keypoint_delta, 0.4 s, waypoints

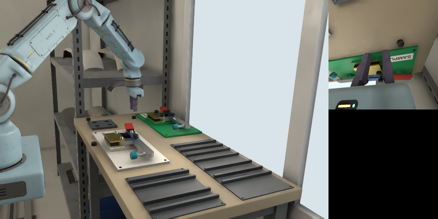R -126 294 1234, 1 100 1, -42 0 91, 26. Base. Camera 352, 1 24 97, 100 -3 0

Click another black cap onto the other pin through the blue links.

R492523556500501502500500501 B500500500
